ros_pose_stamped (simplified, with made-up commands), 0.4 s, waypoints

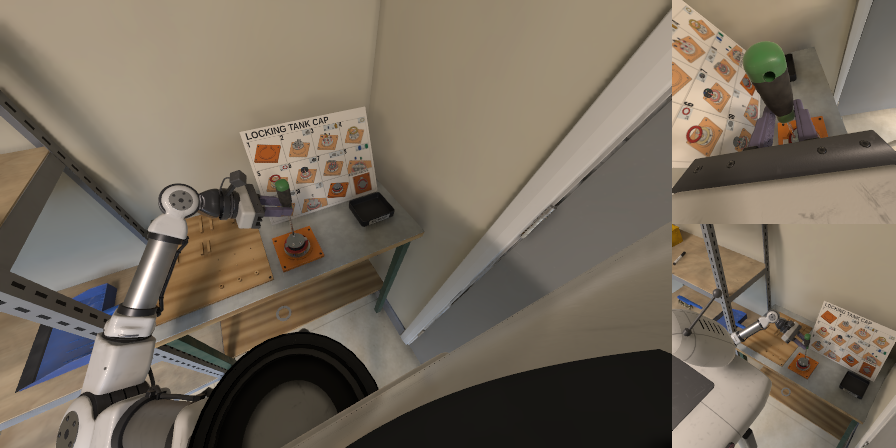R 667 -79 977, 5 -88 -47, -100 -5 -1, 27. Base. Camera 241 -32 1390, 59 -27 -76, -41 -91 0
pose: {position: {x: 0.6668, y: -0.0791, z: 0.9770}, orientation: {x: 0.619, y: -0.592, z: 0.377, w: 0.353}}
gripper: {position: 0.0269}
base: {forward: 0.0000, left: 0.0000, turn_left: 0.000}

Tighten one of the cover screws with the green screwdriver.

pose: {position: {x: 0.6668, y: -0.0785, z: 0.9711}, orientation: {x: 0.587, y: -0.623, z: 0.358, w: 0.373}}
gripper: {position: 0.0000}
base: {forward: 0.0000, left: 0.0003, turn_left: 0.000}
